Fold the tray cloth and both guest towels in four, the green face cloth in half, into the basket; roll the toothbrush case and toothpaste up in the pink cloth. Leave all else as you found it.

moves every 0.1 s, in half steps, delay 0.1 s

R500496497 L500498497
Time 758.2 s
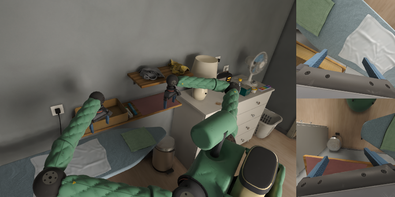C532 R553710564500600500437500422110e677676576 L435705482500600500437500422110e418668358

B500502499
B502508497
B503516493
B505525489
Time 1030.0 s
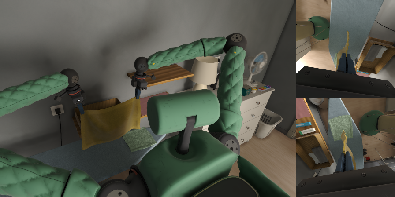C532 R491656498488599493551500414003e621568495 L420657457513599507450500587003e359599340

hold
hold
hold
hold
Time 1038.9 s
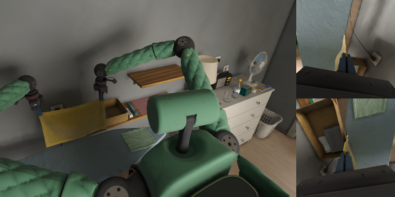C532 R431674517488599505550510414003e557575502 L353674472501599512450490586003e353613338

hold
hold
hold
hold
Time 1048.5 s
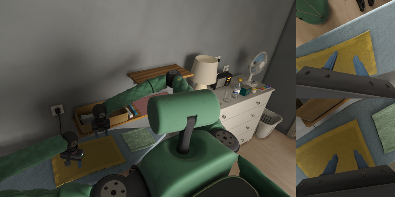C532 R434722482495599509596502526050e550633522 L410727426495600507400495508050e349644318

R438514514496486499500 L535504520497468498500
R440514514496486499500 L533504519498468496503
R439514513497486498500 L536504519498470496500e499500553
R438512514497486498500 L536502519498470496500e502498558
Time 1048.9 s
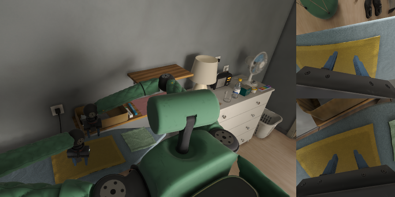C532 R418726485497600505593501537050e536640518 L418729431497600503402498482050e348644332

R440514514497486498500 L533502519497470498500e500500554
R440514514497486498503 L535504520498470499500
R442514512497488498500 L533504519500470497500
R450510511497490498500 L529502515498474496500
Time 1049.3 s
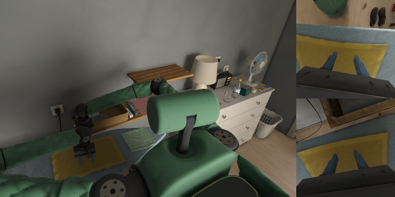C532 R406729488499600502589500546050e527644514 L424730435498600501407499463053e348644340

R468506505498492499500 L521500509498484499500
R483500502 L513498506500490500500
L509498502
R503496500
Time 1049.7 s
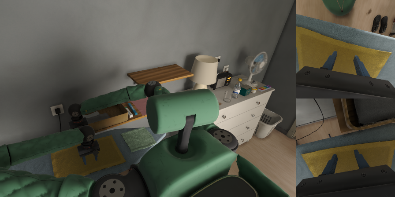C532 R397732490501600500586499551053e520647510 L428731438500600500414500450053e349645346

hold
hold
R503502500 L503502500
R504508498 L504508498
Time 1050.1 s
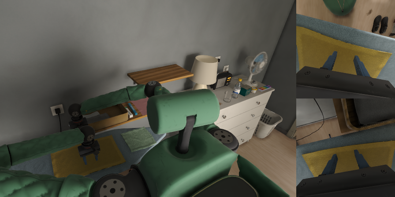C532 R397731490500600500586499550053e520647510 L428731438500600500414500450053e349645346

R508518496 L507518495500502500500
R512526497499502502500 L508528493
R514534496 L508536493500504500500e501516511
R512538497500504500500 L509538495
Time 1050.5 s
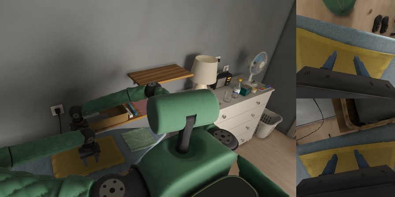C532 R398736490500600500587500550053e520649511 L429736437500600500413500450053e349647347

R514534498500504500500 L508534493500502500500
R512530497 L508530493500502500500
R510522497 L507522495500502500500
R507512498 L507512495
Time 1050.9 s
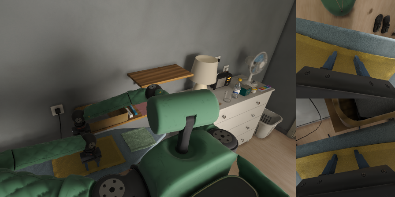C532 R401745489500600500588500548053e521654511 L430744436500600500412500452053e349651348

R506504499 L505506497
hold
R503496500
hold
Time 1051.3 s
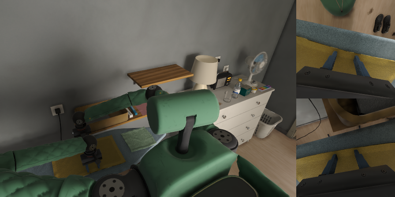C532 R401746489500600500588500548053e521655512 L431746435500600500412500453053e349651349

hold
hold
hold
R503494500
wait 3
R503498500
R503500500 L503500500
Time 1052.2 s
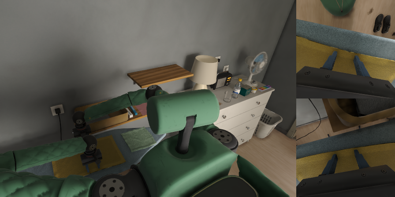C532 R401746489500600500588500548053e521655512 L431746435500600500412500453053e349651349

R504502498 L503502500
R504504498 L503502500
R503502500 L501502498
R501502498 L501502498
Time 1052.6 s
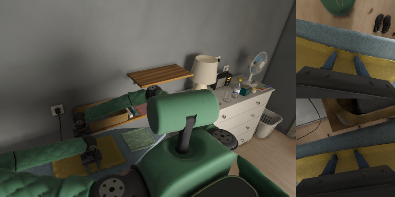C532 R401747489500600500588500548053e521655512 L430747436500600500412500453053e349652349

R501502498 L503502500
R503504500 L503502500
R503504500500502500497 L504502498
R503502500500502500496 L504502498500500500497
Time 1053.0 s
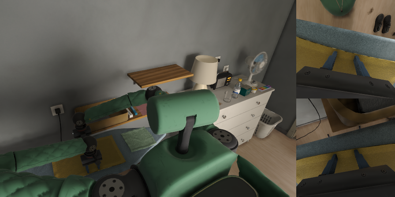C532 R401748489500600500588500548053e521656511 L430748435500600500412500453053e349653349

R503502500500500500509 L503502500500500500496
L503502500500500500509
R503504500500500500496 L503502500500500500496
hold
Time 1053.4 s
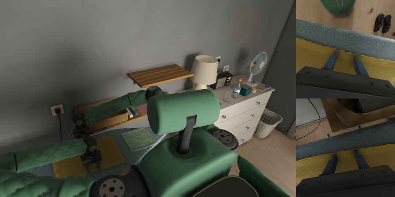C532 R401748489500600500588500548051e521656511 L431748435500600500412500453049e349653349

hold
hold
R504502498
hold
R504502498500500500493 L503502500500500500493
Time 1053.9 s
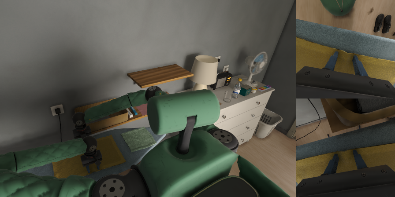C532 R401748489500600500588500548045e521656511 L431748435500600500412500453046e349653349

hold
R504504498
hold
R504502498500500500493 L501500498500500500493
hold
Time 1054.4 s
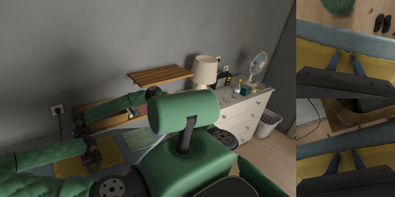C532 R401748489500600500588500548033e521656511 L431748436500600500412500453033e349653349

L503502500
hold
R503504500500500500494 L503502500500500500494
hold
R504502498
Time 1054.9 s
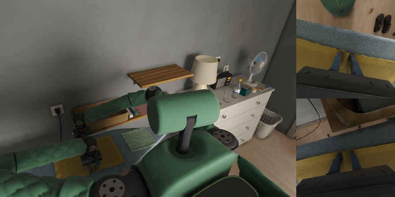C532 R401748489500600500588500548027e521656511 L431748436500600500412500453027e349653349

hold
R503502500500500500493 L503500500500500500494
L503502500
R504504498
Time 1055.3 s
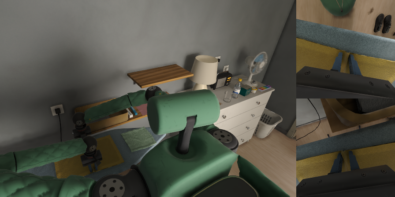C532 R401748489500600499588500547021e521656511 L431748436501600500412500453022e349653349

hold
R504502498502500501494 L501502498500500500493
hold
hold
hold
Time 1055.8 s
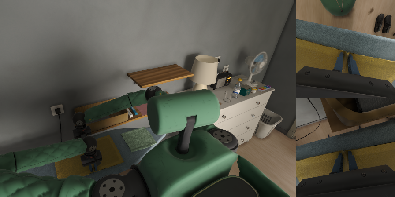C532 R401748489500600500588500547016e521656511 L430748436501600500412501453015e349653349

R504504498500500500492 L503502500499500502492
R504504498500500500492 L503502500499500502492
hold
R504502501
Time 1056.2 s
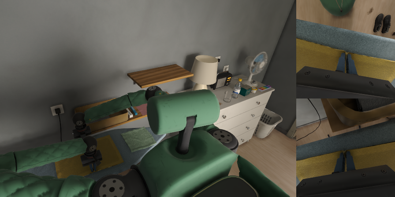C532 R401748489500600500588500547007e521656511 L430748435500600500412500453006e349653349

hold
hold
R506504499
hold
hold
hold
R504502501
hold
hold
R506504499
hold
hold
hold
hold
hold
R504502501
hold
R506504499
hold
hold
hold
hold
hold
hold
R504502501
hold
R506504499
hold
hold
hold
hold
hold
hold
hold
R504502501
hold
R506504499
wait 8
R504502501
hold
R506504499
hold
hold
R504500501 L503498500
R504496501 L503494500
R506490499 L504488498
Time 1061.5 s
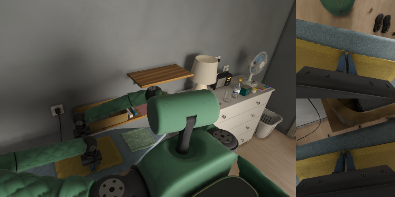C532 R401748489500600500588500547007e521656511 L430748435500600500412500453006e349653349

R506480499 L504478498
R503468500500498500495 L506468499
R503460500 L506462499
R504452498 L503454500
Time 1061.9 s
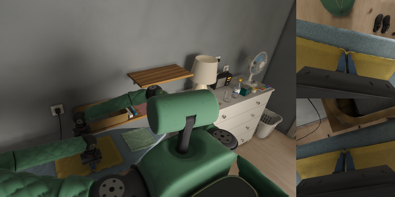C532 R401745489500600500588500548006e522654512 L431744436500600500412500453006e349651348

R504448498 L503448500e499478494
R504444498 L504444501500498500500e501474498
R504442501 L506442502e500474497
R504442501 L507442501
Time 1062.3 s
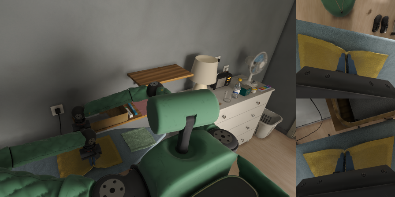C532 R402734489500600500588500548004e523648513 L431734436500600500412500452006e349646347

R506440502 L509442502
R508440503 L510442503
R511440506 L512440507
R515440510500498500500 L517442511
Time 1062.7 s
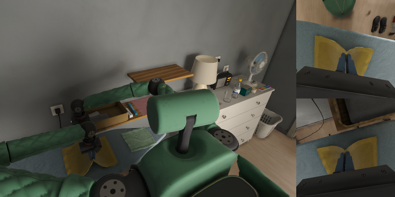C532 R402722490500600500588500548004e525642513 L432722436500600500412500452006e349641346

R520442513 L520444513500498500500e505476522
R523444513 L523442516e507470526
R524444514 L526444516e506472525
R526446516 L528446517
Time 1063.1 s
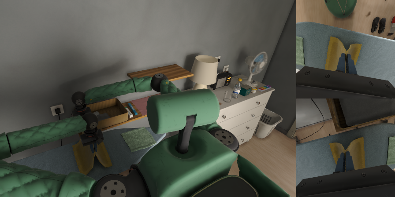C532 R406708493500600500587500549004e531634515 L436708440500600500413500451006e350633351

R526450518 L529450518
R533458523500498500500 L534458522
R538466526 L538466526
R543472526 L544472528500498500500
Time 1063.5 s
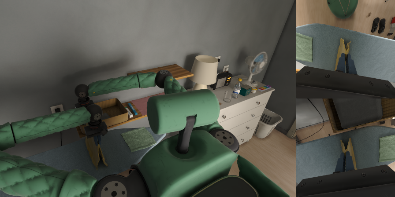C532 R411700497500600500587500549004e536630517 L441699443500600500413500451006e352629357

R543474529 L548474530
R543476529 L548476530e520486562
R544478528 L545480531e521486560
R544482528500498500500 L543484526e520490555
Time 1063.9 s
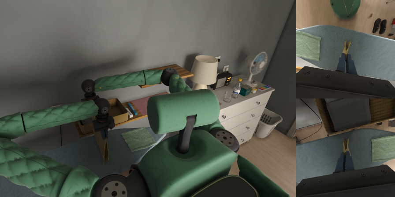C532 R420695503500600500587500550004e546628520 L450694450500600500413500451006e356624369

R541488525 L543488526e520496555
R541492525 L543492526e520498555
R540496524 L541496522e520498549
R541498525 L541498522
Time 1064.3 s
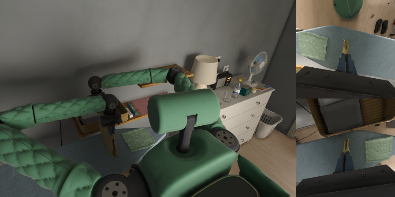C532 R428692509500600500586500550004e554626523 L459692456500600500413500451006e360621381

R539500521 L540498524
R539500521 L538500523
R538500520e523506506 L538500520
R536498519 L535500517
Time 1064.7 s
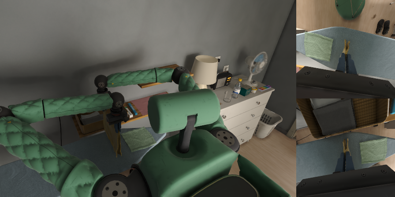C532 R437693514500600500586500550004e563627525 L467692461500600500413500451006e365620391

R530498516 L530498516
R523498513 L524498512
R513498506 L515498507
R507498501 L507498501
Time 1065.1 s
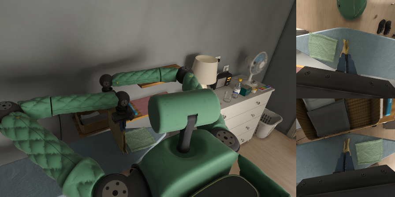C532 R443693519500600500587500550004e570627526 L474693465500600500413500451006e369620398

hold
hold
L501498498
hold
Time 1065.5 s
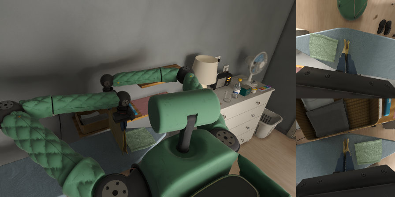C532 R444693519500600500586500550004e570627526 L474693465500600500413500451006e369620399

hold
hold
hold
hold
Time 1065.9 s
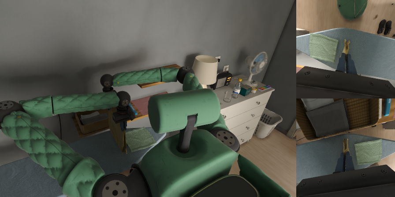C532 R444693519500600500587500550004e570627526 L474693466500600500413500451006e369620399

hold
hold
hold
hold
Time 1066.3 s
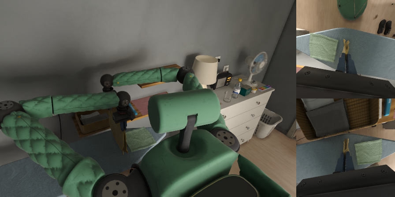C532 R444693519500600500586500550004e570627526 L474693466500600500413500451006e369620399

hold
hold
hold
hold
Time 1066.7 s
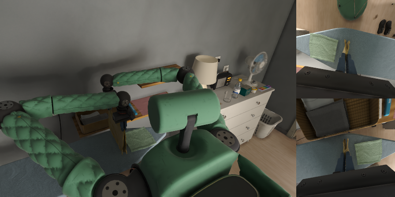C532 R444693519500600500586500550004e570627526 L474693466500600500413500451006e369620399

hold
hold
hold
hold
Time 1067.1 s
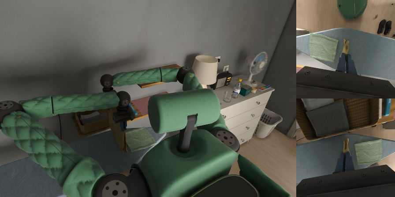C532 R444693519500600500586500550004e570627526 L474693466500600500413500451006e369620399

hold
hold
hold
hold
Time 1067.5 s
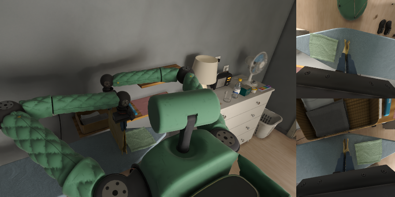C532 R444693519500600500586500550004e570627526 L474693466500600500413500451006e369620399

hold
hold
hold
hold
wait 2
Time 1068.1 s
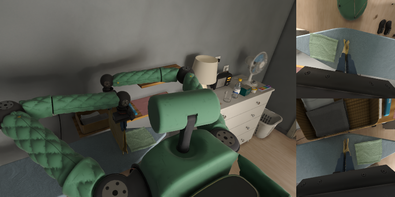C532 R444693519500600500586500550004e570627526 L474693466500600500413500451006e369620399

hold
hold
hold
hold
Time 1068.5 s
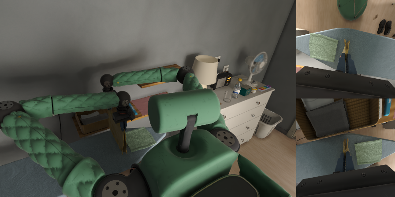C532 R444693519500600500586500550004e570627526 L474693466500600500413500451006e369620399

hold
hold
hold
hold
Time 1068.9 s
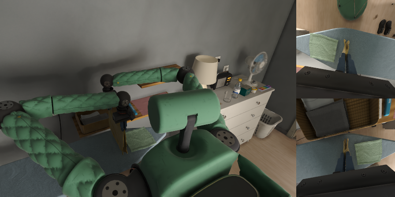C532 R444693519500600500586500550004e570627526 L474693466500600500413500451006e369620399

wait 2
R500500497 L500500497
R497504495501500498500 L498504496502500497500
R492510491502500494500 L493512492504500495500
R487514487503500492500 L487518490503498492500
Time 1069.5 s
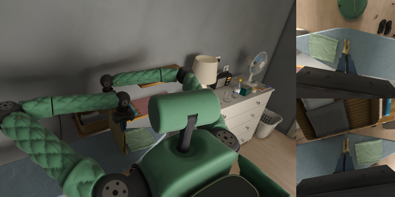C532 R443694519500600500587500550004e569627526 L474694465501600501413501451006e369621398

R481518485506500492500 L483522486505498491500
R478518483507500491500 L480522484506500489500
R477518481507500488500 L477518484507500488500
R475516483507500488500 L475516483507500488500e470532445
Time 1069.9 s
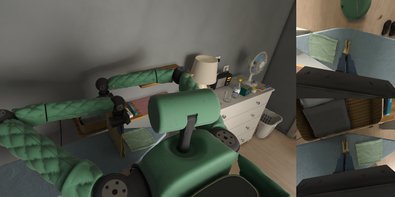C532 R439698516507600504586492550004e561627524 L470698463508600504414508450006e363627390

R474514482507500488500 L475516483507500491500
R477514481507498488500 L477516481507500491500
R477516484507498491500 L477516481506500489500
R477516484507500491500 L475516483506500489500
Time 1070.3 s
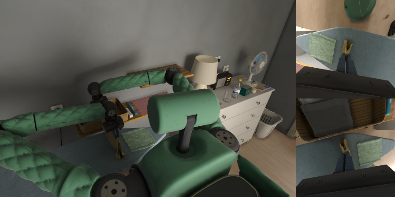C532 R433702512516598509585482549004e549626521 L464703459516598509415518451006e357632378

R475514483506500489500 L476516486506500489500
R474516482506500489500 L475516483505500491500
R475518483506500489500 L477516481506500492500
R477518484506500492500 L478518483506500492500
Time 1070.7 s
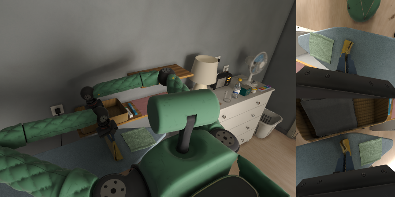C532 R426707508524596514583472548004e535628516 L457707455524596514417528452006e352640362

R478518483506500492500 L477520484505500491500
R480518484506500492500 L478520485505500491500
R478520485505500491500 L478522485506500492500e491522450
R478522485505500491500e441520471 L478522485505500494500
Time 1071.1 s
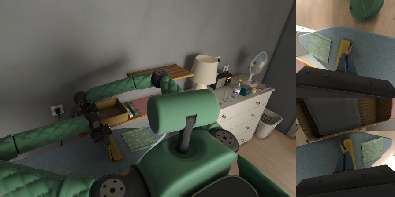C532 R421711505529594517581466547004e528629513 L452711453530594517418534453006e350645353

R478522485506500492500 L480522487503500492500
R478522485505500494500 L480524484503500492500
R481524485505500494500 L480526484505500494500
R481524485505500494500 L480522487505500494500
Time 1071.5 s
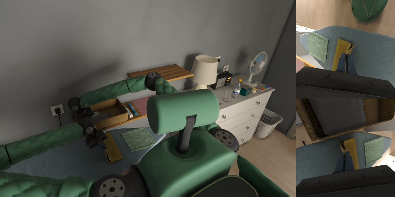C532 R415718502535591520579459546004e516632507 L446718449536591521421541455006e348650340

R481524485503500492500 L482524488503500492500
R483526486503500492500 L482526488503500492500
R482526488505498494500 L483528486505500494500
R483528489505498494500 L484528488505500494500
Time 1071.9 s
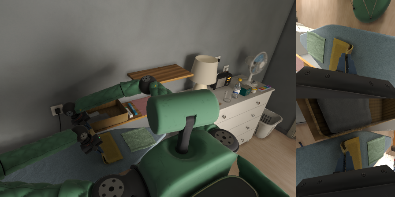C532 R411723499540589522577454544004e510636503 L442723447540589523423546456006e348653333

R483528486505500494500 L484528488504500495500
R484528488505500494500 L484528488504500495500
R484526488505500494500 L484528488504500495500
R484526488504500495500 L484528488502500494500
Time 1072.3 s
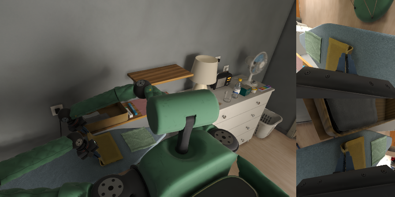C532 R406731497544586526574449543004e501641497 L437731444544586526425551458006e348658324

R484528488504500495500 L484528488502500494500
R486530489504500495500 L484530488504498495500
R486528489504500495500 L484528488504500495500e502506481
R484526488504500495500 L486528489504500495500
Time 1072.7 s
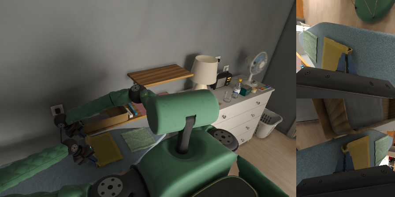C532 R402737494547584528573445542004e496646493 L433737441547584528428555459006e349660319

R486524489502500494500 L485524490502500497500
R489522491 L489522488501500496500
R494514495502500497500 L495514493
R497508495 L498510496
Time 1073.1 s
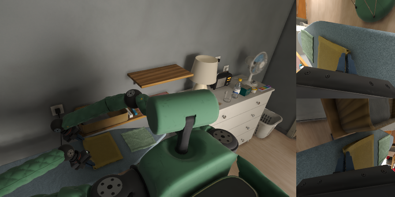C532 R399743492550582529571442541004e489652486 L429743439551581529430559460006e350661315

hold
L501498498
hold
hold
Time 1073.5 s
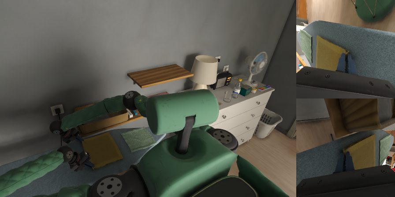C532 R398744492551581529570441541004e489652486 L429744439551581529430559460006e350661314

R501498498 L501498498
R498498496 L498498496
R495500493 L494500495503500500500
R493500492 L491500493
